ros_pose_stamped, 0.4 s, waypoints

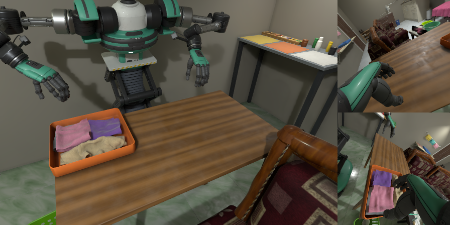R 396 -406 181, 2 2 -100, 48 88 3, 74, tips 15 2 125, 21 91 126, 4 91 126, -12 91 122, -28 93 108. L 439 150 139, 6 -22 -97, -100 0 -6, 66, tips 14 -6 125, 21 -88 126, 4 -88 126, -13 -88 122, -28 -90 109. Base. Camera 1140 -333 541, -73 38 -56, 46 89 1
right_pose: {position: {x: 0.3958, y: -0.4058, z: 0.1811}, orientation: {x: 0.247, y: 0.969, z: 0.013, w: 0.006}}
right_gripper: {position: 0.0736}
right_thumb: {thumb_x: 0.0149, thumb_y: 0.0024, thumb_z: 0.1245}
right_index: {index_x: 0.0211, index_y: 0.0908, index_z: 0.1258}
right_middle: {middle_x: 0.0036, middle_y: 0.0912, middle_z: 0.1257}
right_ring: {ring_x: -0.0125, ring_y: 0.0914, ring_z: 0.1221}
right_little: {little_x: -0.0277, little_y: 0.0928, little_z: 0.1079}
left_pose: {position: {x: 0.4389, y: 0.1495, z: 0.1391}, orientation: {x: 0.701, y: -0.704, z: 0.098, w: 0.057}}
left_gripper: {position: 0.0665}
left_thumb: {thumb_x: 0.0145, thumb_y: -0.0063, thumb_z: 0.1245}
left_index: {index_x: 0.0212, index_y: -0.0877, index_z: 0.1256}
left_middle: {middle_x: 0.0037, middle_y: -0.0877, middle_z: 0.1257}
left_ring: {ring_x: -0.0128, ring_y: -0.0884, ring_z: 0.1218}
left_little: {little_x: -0.0280, little_y: -0.0902, little_z: 0.1088}
base: {forward: 0.0000, left: 0.0000, turn_left: 0.000}

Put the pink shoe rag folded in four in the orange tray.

right_pose: {position: {x: 0.3835, y: -0.4016, z: 0.1991}, orientation: {x: 0.303, y: 0.953, z: 0.008, w: 0.007}}
right_gripper: {position: 0.0854}
right_thumb: {thumb_x: 0.0151, thumb_y: -0.0034, thumb_z: 0.1245}
right_index: {index_x: 0.0211, index_y: 0.0975, index_z: 0.1258}
right_middle: {middle_x: 0.0036, middle_y: 0.0975, middle_z: 0.1257}
right_ring: {ring_x: -0.0125, ring_y: 0.0981, ring_z: 0.1211}
right_little: {little_x: -0.0275, little_y: 0.0978, little_z: 0.1055}
left_pose: {position: {x: 0.4326, y: 0.1648, z: 0.1565}, orientation: {x: 0.702, y: -0.704, z: 0.080, w: 0.063}}
left_gripper: {position: 0.0806}
left_thumb: {thumb_x: 0.0151, thumb_y: 0.0015, thumb_z: 0.1246}
left_index: {index_x: 0.0213, index_y: -0.0938, index_z: 0.1256}
left_middle: {middle_x: 0.0037, middle_y: -0.0956, middle_z: 0.1257}
left_ring: {ring_x: -0.0128, ring_y: -0.0953, ring_z: 0.1218}
left_little: {little_x: -0.0281, little_y: -0.0963, little_z: 0.1065}
